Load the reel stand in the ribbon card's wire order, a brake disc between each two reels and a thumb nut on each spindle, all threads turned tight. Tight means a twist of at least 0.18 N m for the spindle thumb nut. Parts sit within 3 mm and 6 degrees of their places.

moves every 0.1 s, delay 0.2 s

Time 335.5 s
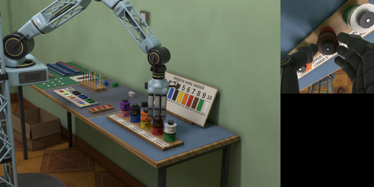C518 R520676720500600500497500400039t500468676i530529678m500530678r470529678e444533767

R499500500500448500500
R500499500500448500500
R500499499500449500500
R500500499500449500500
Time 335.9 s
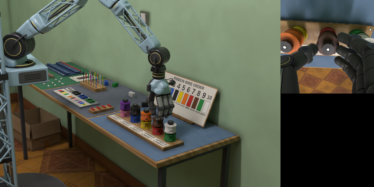C518 R520676720500600500566500425038t500468676i530529678m500530678r470529678e441530758

R499500499500449500500
R499500499500449500500e491500472
R500500500500449500500
R500500500500448500500
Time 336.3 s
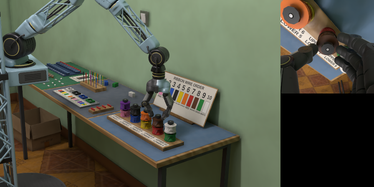C518 R520676720500600500600500491038t500468676i530529678m500530678r470529678e438529748

R500500500500448500500
R500500499500449500500
R500500499500449500500
R501499500500449500500
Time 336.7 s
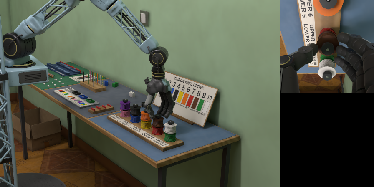C518 R520676720500600500584500554038t500468676i530529678m500530678r470529678e434530737

R500499500499449500500
R500500500499450500500
R500501500500450501500
R500500500500450501500
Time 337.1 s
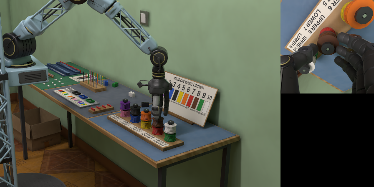C518 R520676719500600500525500597038t500468676i530529678m500530678r470529678e431532728

R500500500500451500500
R500500501500464500500
R500500500500483500500
hold
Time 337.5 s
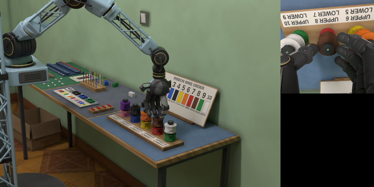C518 R520676719500600500446500584038t500468676i530529678m500529678r470529678e428535719

hold
R501501501t500503500i500498500m500498500r500499500
R503502501t500506500i500495500m500495500r500495500
R502502501i500492500m500491500r500492500
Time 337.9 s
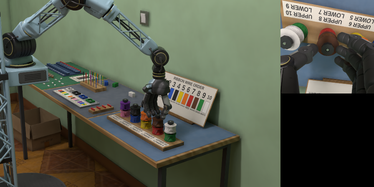C518 R520676719500600500433500575038t500468676i530529678m500529678r470529678e428536717

Rt500506500i500495500m500495500r500495500
Rt500506500i500495500m500501500r500496500
R500500499500504500500t500502499i500500501m500499499r500499500
R500500499500520500500t500506497i500497499m500495498r500497499
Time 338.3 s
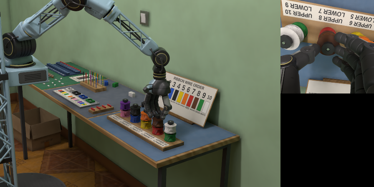C518 R521677720500600500434500575028t500473676i530523678m500525678r470523678e428537717

R500500499500538500500t500515494i500493497m500488497r500493498
R500499499500547499500t500523490i500487495m500484495r500488496
R500499499500549499500t500525489i500488496m500482495r500488496e505492517
R499499500500550500500t500522490i500493497r500493497
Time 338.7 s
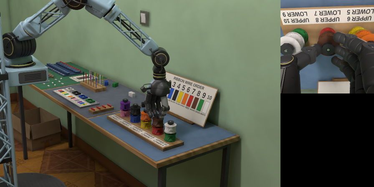C518 R520677719500600500449500586025t500477675i530521678m500526678r470521677e429535720

R499499501500551500500t500521491i500496499m500479494r500496499
R500500501500551500500t500516493i500500501m500482495r500500501
R500500501500552500500t500514495i500502502m500483496r500502502
R500500501500552500500t500511496i500503502m500484496r500503502
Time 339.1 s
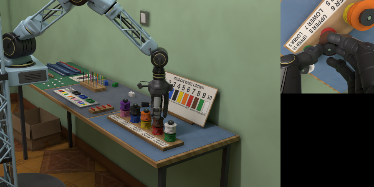C518 R520677718500600500528500596022t500481674i530508673m500527679r470509673e432532728

R500500501499552500500t500510496i500503501m500485496r500503501
R500500501499552500500t500508497i500504501m500487497r500503501
R500500501500552500500t500506498i500504501m500488497r500504501
R500500501500551500500t500506498
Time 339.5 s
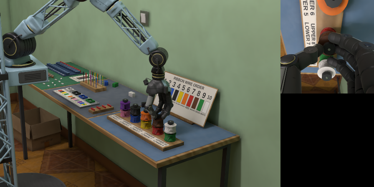C518 R519677719500600501586500550023t500480675i530511675m500526679r470512675e435530738

R500500501500551500500i500502501m500488497
R500500501500552500500
R499501501500552500500
R499501501500552500500
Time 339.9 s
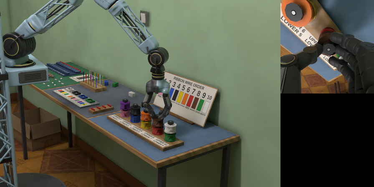C518 R519677719500600500598500478024t500479675i530514676m500526679r470515676e438529748

R499501501500552501500
R499501501500551501500
R500501501500551500500
R499501501500552500500
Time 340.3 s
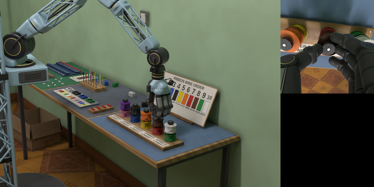C518 R519677720500600500555500417024t500479675i530515676m500526679r470515676e441530759

R499501501501551500500
R499501501501550501500
R499501501500549501500
R500502501500549501500
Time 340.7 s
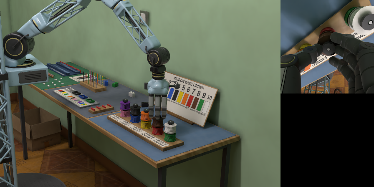C518 R520677720501600500493500400024t500478675i530515676m500525679r470515676e444533769

R500502501500549500500
R500502501501549500500
R499502501501548500500
R500502501500548500500
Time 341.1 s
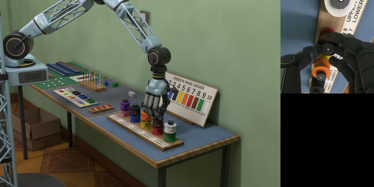C518 R520676720500600500423500437024t500478676i530515676m500525679r470515676e448537778

R500502501500548500500
R500502501500540500500
R499502501501522500500
hold
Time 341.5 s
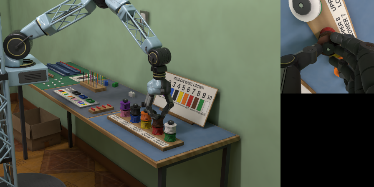C518 R521676720500600499400500502024t500478676i530515676m500525679r470515676e450542786

hold
R499502502500500500500m500490497
Rt500503499m500496499
Rt500499500m500501500
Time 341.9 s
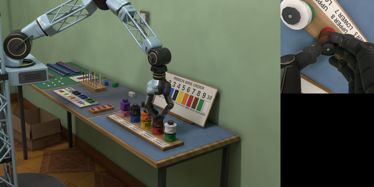C518 R521676720500600500402500522024t500478676i530515676m500525679r470515676e451544788

Ri500501500r500501500
Rt500499500i500502500m500501500r500502500
R499502502500496500500t500499500m500501500
R499501502500481500500t500498500i500503500m500503500r500503500
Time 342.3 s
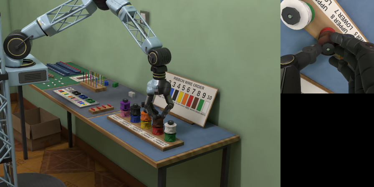C518 R521676720500600500403501522025t500477676i530515676m500525679r470515676e451544788

R499501501500463500500t500494500i500508501m500507501r500508501
R498501500500454500500t500492500i500511501m500509500r500510501
R498500499500452500500t500494500i500510501m500509500r500509501
R499500500500452500500i500507501m500508500r500506501
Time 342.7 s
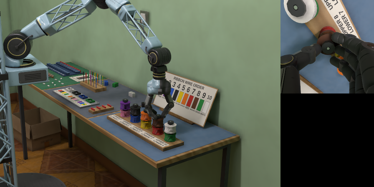C518 R520677720500600500400500496029t500474676i530519677m500527678r470519676e450542786

R499499500500451500500m500503500
R500498499500450500500m500497500r500502501
R499499499500450500500m500495500
R500499499500450500500m500494500
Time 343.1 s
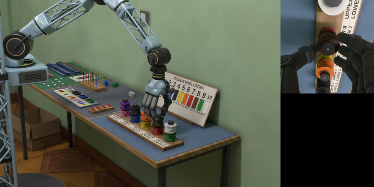C518 R520677720500600500421500439044t500469676i530528678m500536678r470528678e447537777

R500499500500450500500
R500499500500450500500m500498500
R500499500500451500500
R499500499500450500500
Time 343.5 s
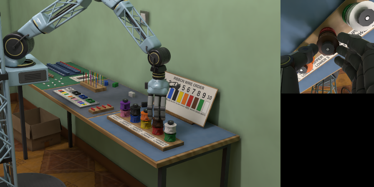C518 R520676720500600500491500400038t500468676i530529678m500530678r470529678e444533768

R499500499500449500500
R499500499500448500500
R500499500500448500500
R500499500500448500500
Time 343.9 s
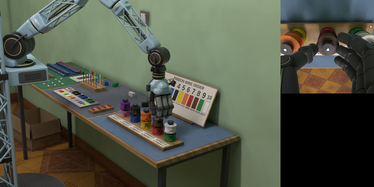C518 R520676720500600500561500421038t500468676i530529678m500530678r470529678e441530758

R500500500500448500500
R500500500500448500500
R500500500500448500500
R500500499500448500500
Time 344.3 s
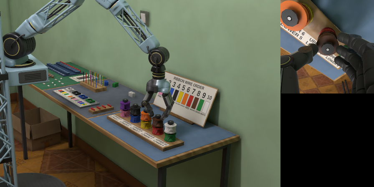C518 R520676720500600500599500485038t500468676i530529678m500530678r470529678e438529749

R500500499500448500500e491503472
R500500500500448500500
R500500500500454500500
R500500500500473500500
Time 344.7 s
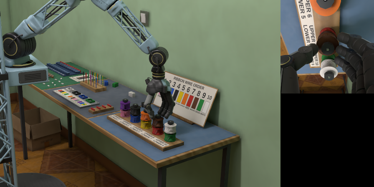C518 R520676720500600500582500558038t500468676i530529678m500530678r470529678e435530738

hold
hold
R500501499t500501500i500499500m500499500r500499500
R501502498500501500500t500505500i500496500m500496500r500495500
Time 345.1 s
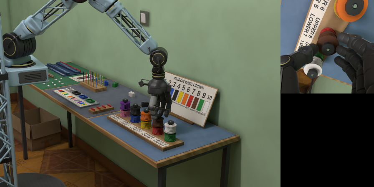C518 R520676719500600500550500587038t500468676i530529678m500530678r470529678e433531732

Rt500508500i500492500m500492500r500492500
Rt500511500i500490500m500490500r500489500
Rt500511500i500493500m500493500r500494500
Rt500502500i500495500m500501500r500494500
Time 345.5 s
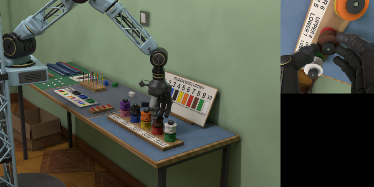C518 R520677719500600500551500586034t500470676i530527678m500528678r470527678e433531732

Rt500505498i500498499m500495498r500497499
R500501500500504500500t500516493i500493497m500488496r500492497
R499501500500521500500t500526488i500488495m500482494r500488495
R499501500500540500500t500529486i500487495m500480494r500487495
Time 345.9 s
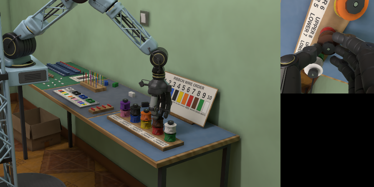C518 R520677719500600500551500586026t500477676i530518678m500526679r470517678e433531732

R499500502500550500500m500478493
R500500502500552500500t500525488m500477493
R500501502500552501500t500523489i500499500r500499500
R501501502500553501500t500522490i500501501m500478494r500501501
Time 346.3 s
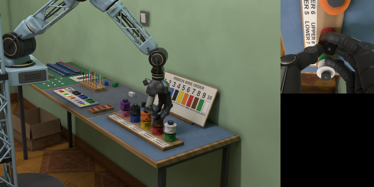C518 R519677718501600500579499561022t500481675i530507673m500526678r470506673e435530738

R501501501500554501500t500521491m500481495r500502501
R501501501499554501500i500502501
R501501501499554501500t500518492i500503501m500483495r500503501
R501501501500553501500
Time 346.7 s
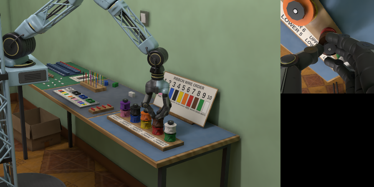C518 R519677719501600501599500490022t500481675i530505673m500526679r470504673e438529748

R501501501500552500500
R501501500500551500500t500519492m500481495
R501501500501552501500t500520491i500499500r500499500
R501501500501552501500i500498500m500479494
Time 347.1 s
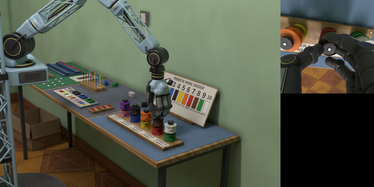C518 R519677720501600500557500418022t500481675i530508674m500526678r470507674e441530759

R500501499501552501500m500481495
R500501499500551501500m500479494
R500501499501551500500
R500502499501550500500t500518492i500501500m500480494
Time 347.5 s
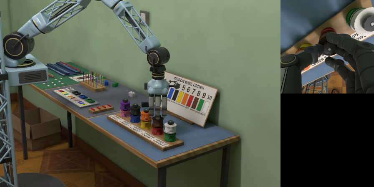C518 R520677721501600500496500400022t500481675i530507674m500526679r470506674e444533769

R500502499501550500500
R500502499500550501500t500517493m500481495r500501500
R499502499500541500500m500482495
R499502498500523500500m500480494
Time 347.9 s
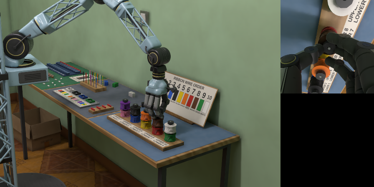C518 R520677721501600500425500434022t500481675i530507674m500526679r470506674e448537778

hold
Rt500515494i500501501
hold
Rt500508497m500490497
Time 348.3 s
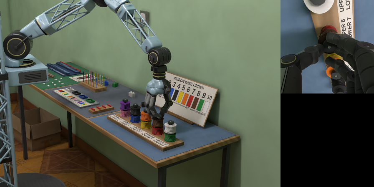C518 R520677721500600500406500466019t500482675i530506674m500525679r470507674e449540783

Rt500501500i500501500m500499500
Rt500499500m500501500
Rr500501500
R499502497500501500500t500500499i500502500m500501500r500502500
Rt500500499i500503500m500502500r500503500
Rt500497499i500505500m500506500r500505500
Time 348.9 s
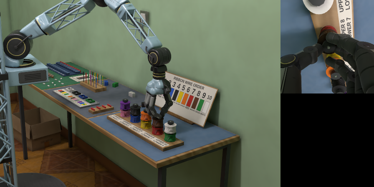C518 R520677721500600500406500466023t500479676i530506674m500525678r470507674e449540783

Rt500492499i500515502m500510500r500515502
R499495498t500487500i500519504m500515500r500519503
R498484499t500483500i500521504m500518500r500520503
R497470499i500518503r500517502
